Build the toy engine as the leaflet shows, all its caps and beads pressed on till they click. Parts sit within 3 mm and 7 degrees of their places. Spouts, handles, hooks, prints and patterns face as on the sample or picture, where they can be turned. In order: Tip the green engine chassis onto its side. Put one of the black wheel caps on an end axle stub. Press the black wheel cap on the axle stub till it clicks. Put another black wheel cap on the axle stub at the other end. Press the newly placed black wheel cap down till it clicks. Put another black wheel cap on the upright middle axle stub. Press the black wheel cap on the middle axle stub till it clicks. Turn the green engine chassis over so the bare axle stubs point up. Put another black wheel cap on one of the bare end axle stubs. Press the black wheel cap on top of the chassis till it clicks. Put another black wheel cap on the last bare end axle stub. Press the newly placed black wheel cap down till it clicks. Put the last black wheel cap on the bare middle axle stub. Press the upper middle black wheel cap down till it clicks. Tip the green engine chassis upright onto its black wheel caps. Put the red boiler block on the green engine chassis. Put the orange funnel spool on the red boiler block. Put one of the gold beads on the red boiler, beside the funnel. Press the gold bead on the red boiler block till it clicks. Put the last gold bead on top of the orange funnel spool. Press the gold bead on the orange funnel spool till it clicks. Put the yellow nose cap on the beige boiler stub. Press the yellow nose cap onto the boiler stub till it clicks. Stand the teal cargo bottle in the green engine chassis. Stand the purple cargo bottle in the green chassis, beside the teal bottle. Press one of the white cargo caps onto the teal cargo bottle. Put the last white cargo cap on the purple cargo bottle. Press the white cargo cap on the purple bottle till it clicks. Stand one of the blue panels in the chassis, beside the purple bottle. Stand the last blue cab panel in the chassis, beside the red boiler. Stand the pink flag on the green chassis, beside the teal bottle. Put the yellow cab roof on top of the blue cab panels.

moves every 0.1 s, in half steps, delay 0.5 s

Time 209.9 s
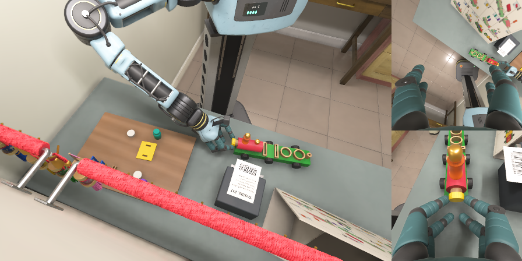C559 R531662334568573489484500401023t519480631i519519631m481512629r481487629e438579371 L631550321500600500403500476112t519566631i519434631m481434631r481566631e630524393

hold
hold
R501498502t500502500i501497499
R499498503t500499500i500499500
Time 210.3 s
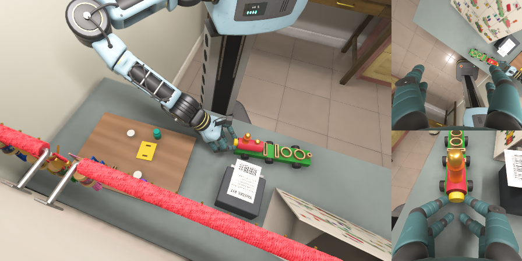C559 R533662333568573489484500401023t519480631i519519631m481512629r481487629e439579370 L630550322500600500403500476112t519566631i519434631m481434631r481566631e630524393

Rt500498500i500502500m500502500r500498500
R497500503t500496500i500504500m500505500r500495500
R497500503t500493500i500508500m500512501r500489501
R495496504498498501500t500496500i500504500m500509501r500492501
R489474504493492505500t500487500i500514500m500519501r500482501
R483448505485484512500t500477500i500524500m500527501r500473501
R484418504473470524500t500469500i500534500m500537501r500464501
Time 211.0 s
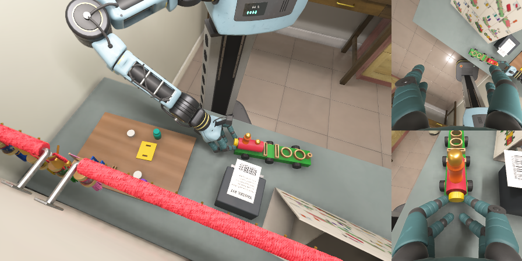C559 R532662333568573489484500401026t519478631i519521631m481512629r481486629e439579370 L631550322500600500403500476112t519566631i519434631m481434631r481566631e630524393

R493400503462456534500t500477500m500530500r500470500
R504404500456446541500t500485499i500517499e502470493
R515418494455440544500m500509499e518468465
R524440490456436547500e539466441
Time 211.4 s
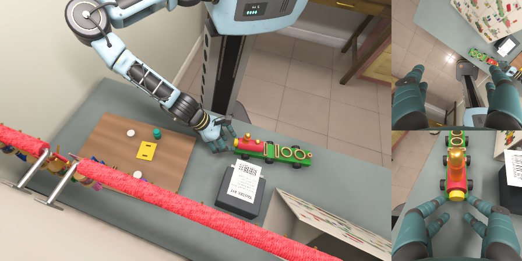C559 R531660334567573489486498401045t519469631i519530631m481526631r481473631e437578372 L631550321500600500403500476112t519566631i519434631m481434631r481566631e630524393

R534458489459434549500e552464426
R540470486461432548500e566464418
R544476485463432547500e577460418
R546480486469430547500 Le497502497
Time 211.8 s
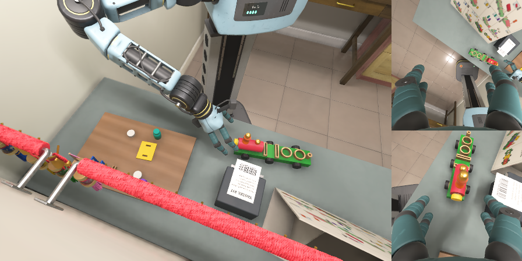C559 R530646334556582488511478403103t519440631i519559631m481559631r481441632e436574374 L630550322500600500403500476112t519566631i519434631m481434631r481566631e630524393

R546482486476428548500
R546484486481426549500
R544490487482426548500
R542504488485430545500
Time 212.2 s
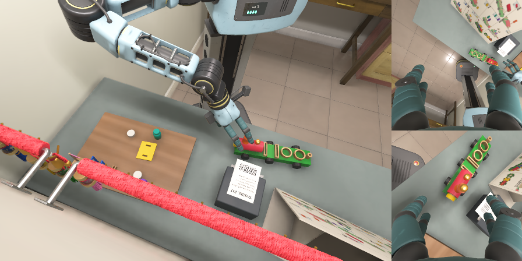C559 R535640332539591486551466421106t519439631i519561631m481561631r481439631e445568362 L631550321500600500403500476112t519566631i519434631m481434631r481566631e630524393

R537524490486440540500
R528546493491458527500
R516558498
R506548500
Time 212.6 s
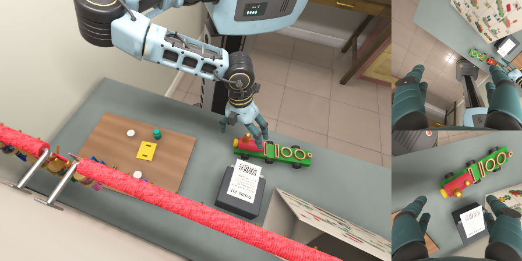C559 R541637329520597485584475452106t519439631i519561631m481561631r481439631e460561350 L631550321500600500403500476112t519566631i519434631m481434631r481566631e630524393

hold
hold
hold
R501500502
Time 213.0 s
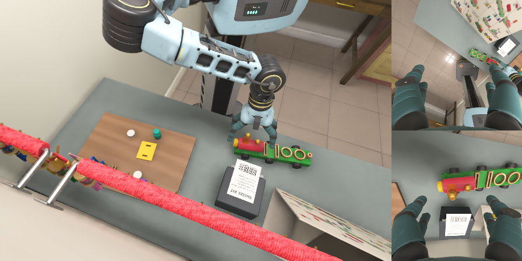C559 R546641327505598482598492482106t519439631i519561631m481561631r481439631e473561345 L631550322500600500403500476112t519566631i519434631m481434631r481566631e630523393

hold
hold
hold
hold
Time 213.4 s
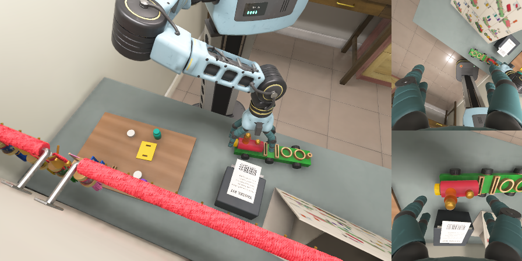C559 R547646327504598482599493484106t519439631i519561631m481561631r481439631e474563344 L631550322500600500403500476112t519566631i519434631m481434631r481566631e630523393

hold
hold
hold
R498498501
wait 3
R499514503498502501500
R501530502
R501540502
R501542502
R501540502
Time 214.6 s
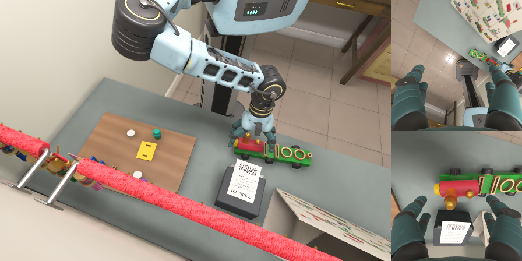C559 R547646327504598482598493484106t519439631i519561631m481561631r481439631e474563344 L631550322500600500403500476112t519566631i519434631m481434631r481566631e630523393

R499538503t500506500i500494500m500494500r500506500
R499528503t500512500i500488500m500488500r500512500
R499516503t500512500i500488500m500488500
Rt500503501i500495501m500496501r500504501
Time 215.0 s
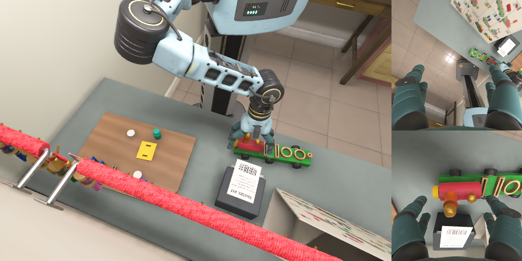C559 R547652327504598481598493483106t519439631i519561631m481561631r481439631e475566343 L631550321500600500403500476112t519566631i519434631m481434631r481566631e630523393

Rt500509502i500483502m500486502r500513502
Rt500519502i500468501m500473501r500527501
Rt500527500i500458498m500462497r500538497
R498502501t500527500i500458497
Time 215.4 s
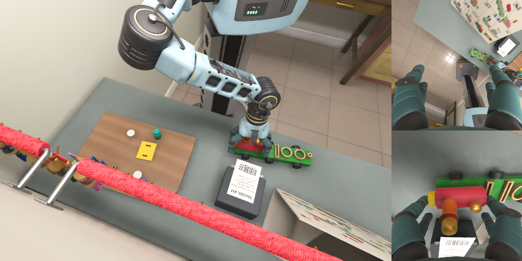C559 R547656327504598481598493483092t519447631i519555631m481552631r481448631e476568343 L631550322500600500403500476112t519566631i519434631m481434631r481566631e630523393

Rt500505499i500495499m500518498r500482498
Rt500505499i500495499r500472500
Rt500506499i500493499
Rt500507500i500490500
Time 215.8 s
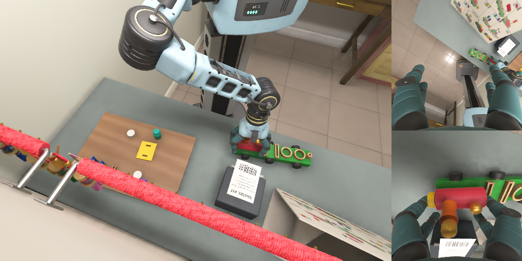C559 R547657327504598481598493483089t518448632i519552632m481530633r481470633e477568343 L631550322500600500403500476112t519566631i519434631m481434631r481566631e630523393

Rt500502501i500495501m500511499r500489499
Rt500495502i500500503m500513500r500487500
Rt500494502i500501503r500489500
R499496503t501494501i500501502
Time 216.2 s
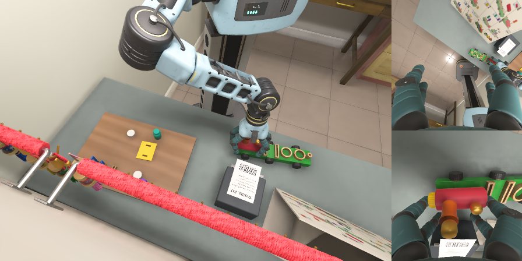C559 R547657327504598482598493483090t518448630i519554630m481543632r481457632e477569343 L631550322500600500403500476112t519566631i519434631m481434631r481566631e630524393

Rt500497500i500501501
R499494503
R501492502i500501501
R501472502i500501500e503482501
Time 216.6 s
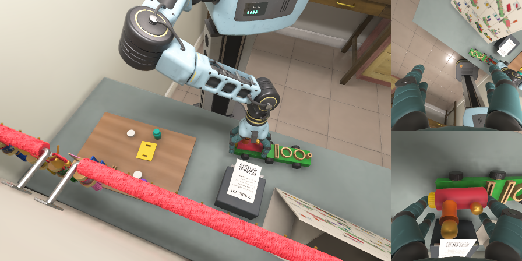C559 R547657327504598481598493483095t518444632i519556631m481556631r481444632e477569343 L631550322500600500403500476112t519566631i519434631m481434631r481566631e630523393

R501448502500502500500
R499418503503512501500i500501499
R494398502503526503500t500504500i500497499m500494500r500505500
R469400508506542504500t500511500i500491499m500488500r500511500
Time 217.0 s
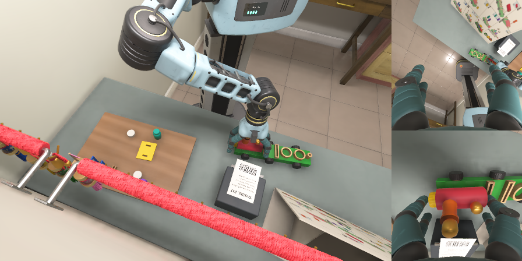C559 R547656327504598481598493483100t518441632i519557632m481559631r481442631e476568343 L631550321500600500403500476112t519566631i519434631m481434631r481566631e630523393

R439416514506554504500i500490500
R405450520504562505500t500510500i500489500m500489500r500510500e430476534
R380482524505564507500t500510500i500489500m500489500r500510500e416490542
R367506527503564507500t500510500i500490500m500489500r500511500
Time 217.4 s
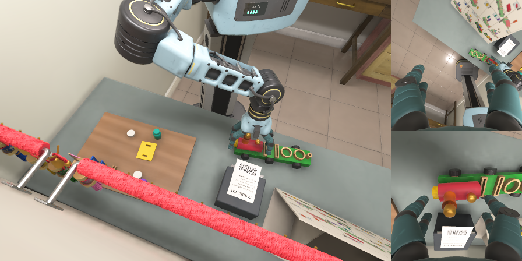C559 R547646327502598482597493478099t518442632i519558632m481558631r481442632e475563344 L631550322500600500403500476112t519566631i519434631m481434631r481566631e630523393

R360520527503562507500t500510500i500489500m500489500r500511500
R358526528503562507500t500511500i500489500m500489500r500511500
R357526529503560507500t500511500i500489500m500488500r500511500
R357526529501560508500t500507499i500489499m500494499r500511499
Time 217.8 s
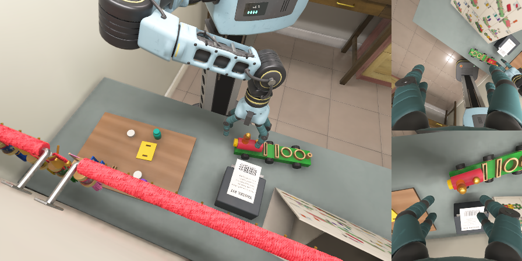C559 R534636329495599484586496450075t518455632i519546632m481545631r481454632e465558349 L631550322500600500403500476112t519566631i519434631m481434631r481566631e630523393

R357526531500560511500t500507498i500489498m500489498r500511498
R357526531496560512500t500504500i500495500m500496500r500505500
R357526531496560512500t500507499i500491498m500490498r500509498
R357526531494562513500t500514496i500481494m500481494r500519494
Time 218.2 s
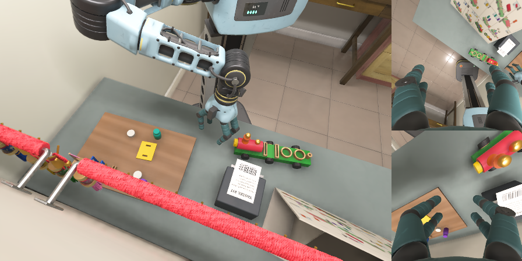C559 R512639333488599489565499424049t518468632i519534632m481532631r481467632e449562359 L631550321500600500403500476112t519566631i519434631m481434631r481566631e630523393

R361526529494562513500t500499500i500501500m500501500r500498500
R379526526496552512500m500506502
R403526521497540510500r500489503
R439518514498524507500
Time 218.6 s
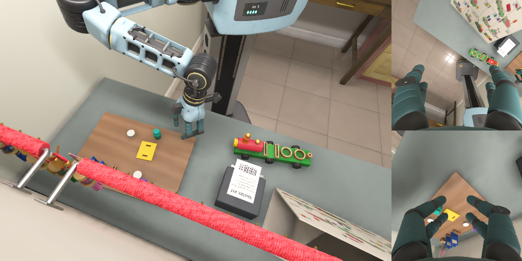C559 R490643337481598493538501408033t518475631i519525631m481524631r481476631e435570375 L631550322500600500403500476112t519566631i519434631m481434631r481566631e630523393

R467510509
hold
hold
hold
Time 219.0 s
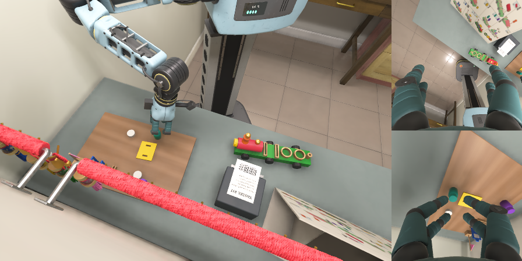C559 R470647341474597497510500400032t518475631i519523630m481523631r481477630e429576391 L630550322500600500403500476112t519566631i519434631m481434631r481566631e630523393

hold
hold
hold
hold
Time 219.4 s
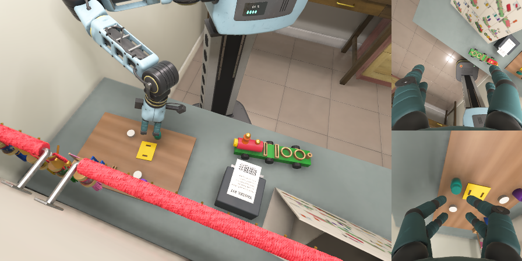C559 R466648341472596498505500400035t518474631i519525631m481525631r481475631e428577394 L631550321500600500403500476112t519566631i519434631m481434631r481566631e630524393

hold
hold
R503498503
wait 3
R503516501
R503532501
R503546503
R503550503
R501546504
R501538502t500505500i500495500m500494500r500506500
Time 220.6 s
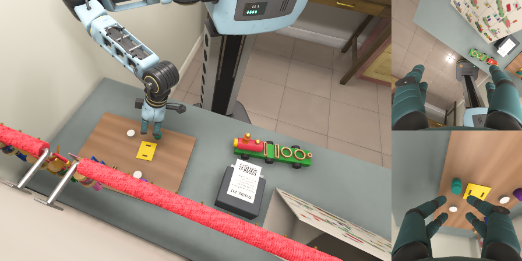C559 R466649341472596498505500400035t518474631i519525631m481525631r481475631e428577394 L630550322500600500403500476112t519566631i519434631m481434631r481566631e630523393

R501524504t500502500i500499500m500498500r500502500
R501512502t500505499i500493499m500492498r500508498
Rt500504500i500496500m500495500r500505500
R501502502
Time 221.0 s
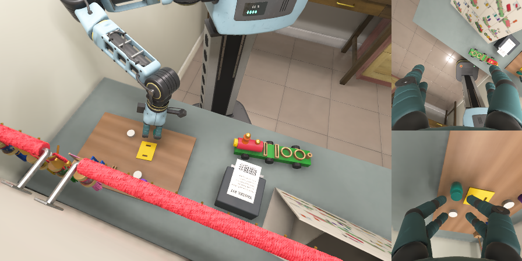C559 R467656341472596499505500400035t518474631i519525631m481525631r481475631e429576390 L630550321500600500403500476112t519566631i519434631m481434631r481566631e630523393

Rt500503501i500497501m500497501r500503501
Rt500498500i500502500m500497500r500504500
Rt500504499i500494498m500494498r500505498
Rt500508497i500487496m500488495r500511496
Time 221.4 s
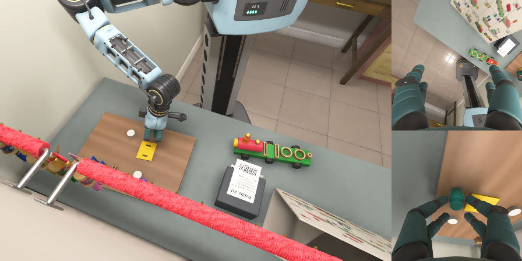C559 R466660341472596499505500400027t518478630i519522630m481520631r481480630e429576389 L630550321500600500403500476112t519566631i519434631m481434631r481566631e630523393

Rt500512496i500482494m500485493r500514494
hold
Rt500512496i500483494m500492497r500509497
Rr500507497
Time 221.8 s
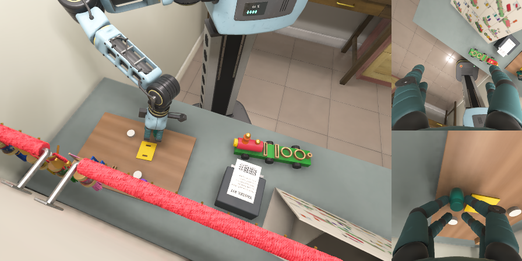C559 R466660341472596498505500400024t518480631i519520631m481515631r481485630e429576389 L631550322500600500403500476112t519566631i519434631m481434631r481566631e630523393

hold
hold
R510478509
R524458518
R566440519500498500500
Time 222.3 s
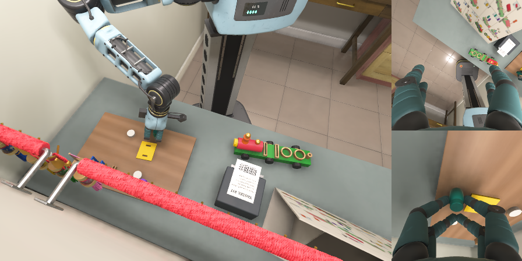C559 R466660341472596498505500400021t518482630i519518630m481506627r481494627e429576389 L630550322500600500403500476112t519566631i519434631m481434631r481566631e630523393

R608434517
R643434512502496499500
R661436509502496499500e574470357
R669436508502494499500
R673438509500494500500
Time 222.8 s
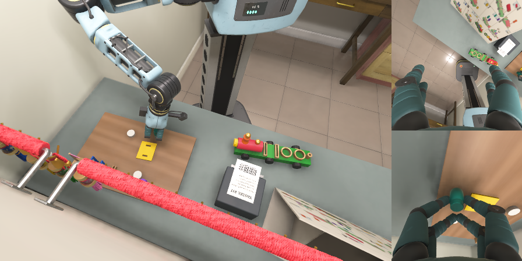C559 R468656343472596498505500400021t518482630i519519631m481506627r481494627e429576389 L630550321500600500403500476112t519566631i519434631m481434631r481566631e630523393

R676442505500494500500
R679448500e656468378
R681458491501494497500e664470398
R684466481501494497500
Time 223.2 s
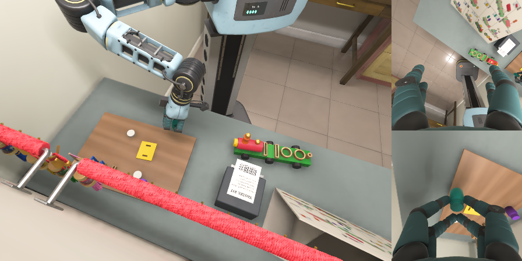C559 R490646344472596498507500400021t518482630i519519631m481506627r481494627e439571369 L631550321500600500403500476112t519566631i519434631m481434631r481566631e630524393

R684480470501494497500
R683490462501494497500
R679502453
R676510445499494496500
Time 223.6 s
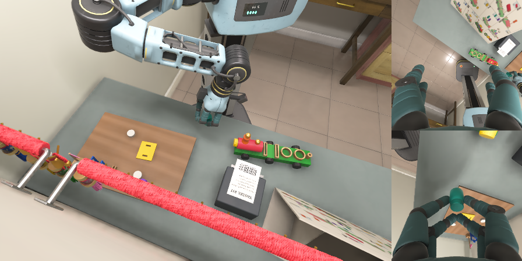C559 R516638344471596497510500400021t518482630i519519631m481506627r481494627e462566349 L631550321500600500403500476112t519566631i519434631m481434631r481566631e630523393

R674516440499494496500e670524510
R670522439499494496500i500482493e673528528
R658540444499494496500
R638560452499494496500
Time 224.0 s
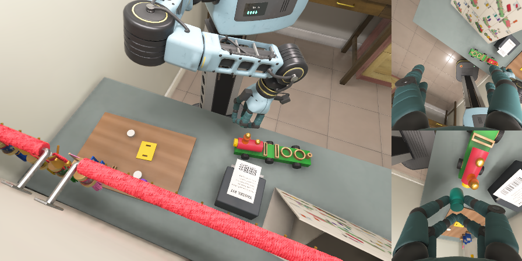C559 R544634338471596497513501401021t518482630i519519631m481506627r481494627e489566341 L631550321500600500403500476112t519566631i519434631m481434631r481566631e630523393

R596572466
R557572480
R524552490
hold
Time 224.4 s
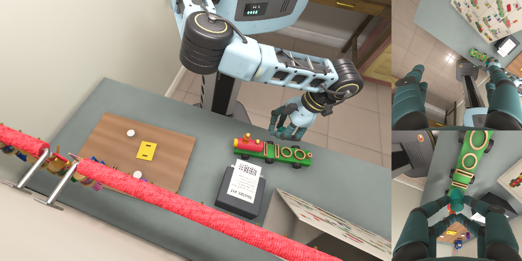C559 R571637328471596497515502401021t518482630i519519631m481506627r481494627e516570343 L631550321500600500403500476112t519566631i519434631m481434631r481566631e630523393

R502512499
hold
hold
hold
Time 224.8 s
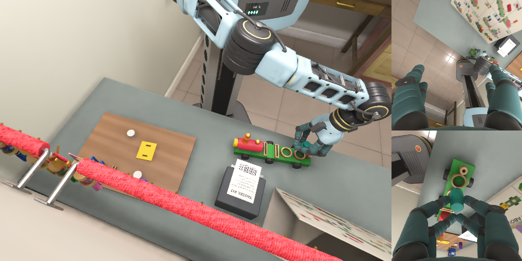C559 R587648323472596497517502401021t518482630i519519631m481506627r481494627e532579351 L631550322500600500403500476112t519566631i519434631m481434631r481566631e630523393

hold
hold
R494498502
R494498500
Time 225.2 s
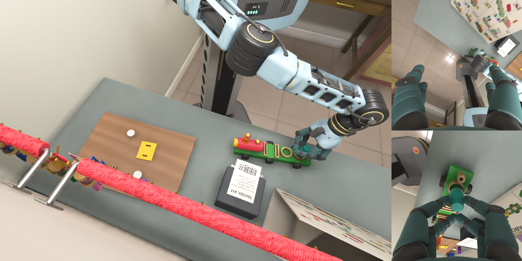C559 R588650322473596496517501402021t518482630i519519631m481506627r481494627e533580352 L631550322500600500403500476112t519566631i519434631m481434631r481566631e630523393

R494498500
hold
hold
hold
hold
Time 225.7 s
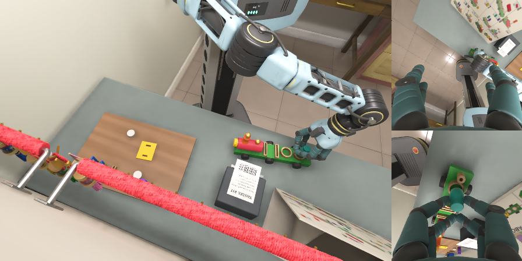C559 R587650322473596496517501402021t518482630i519519631m481506627r481494627e532580352 L631550322500600500403500476112t519566631i519434631m481434631r481566631e630523393

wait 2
R498508505496500500500
R499518509494500500500
R499522509494500500500
R498522507
R497520503
R496518501
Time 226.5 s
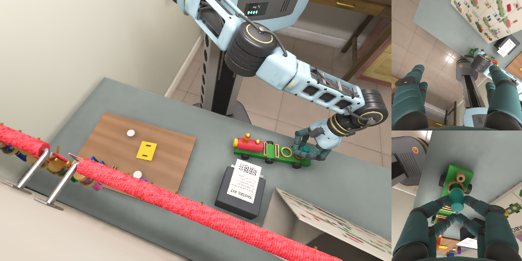C559 R587650322473596496517501402021t518482630i519519631m481506627r481494627e532580351 L631550322500600500403500476112t519566631i519434631m481434631r481566631e630523393

hold
hold
R498502501
hold
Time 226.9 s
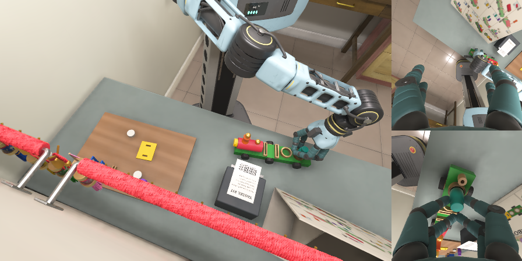C559 R587654323473596493517498402021t518482630i519519631m481506627r481494627e532581352 L631550322500600500403500476112t519566631i519434631m481434631r481566631e630523393

hold
hold
Rt500508498i500486495m500495498r500505498
R497502503t500503499i500495498m500498499r500502499
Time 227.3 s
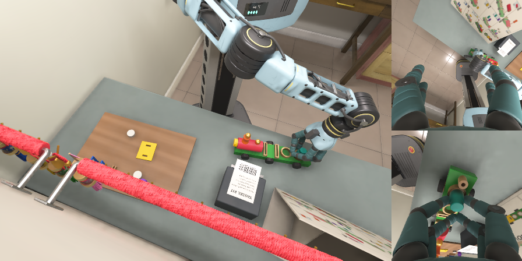C559 R587656323473596493517498402021t518482630i519519631m481506627r481494627e533582352 L631550322500600500403500476112t519566631i519434631m481434631r481566631e630523393

R497500503t500499500i500501500m500501500r500499500
Rt500497500i500503500m500503500r500497500
R496498501t500495500i500505500m500505500r500495500
R496494501t500492500i500507500m500514502r500487502
R489476500t500495500i500505500m500515503r500486503
R476456499t500498501i500502501m500513503r500488503e474466478
R438442495500508500500m500508502r500492502
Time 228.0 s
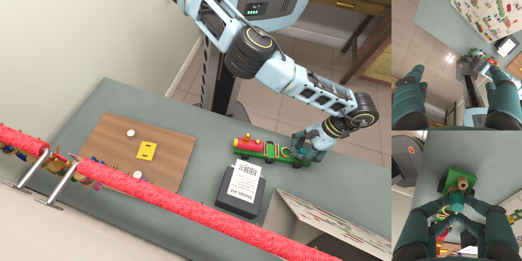C559 R587656323473596493517498402024t518480631i519521631m481507628r481492628e533583352 L631550322500600500403500476112t519566631i519434631m481434631r481566631e630523393

R398438487500518500500t500501500i500499500r500495501
R364438483502524499500
R346438481501526497500m500502500
R340438482501528497500e344454469
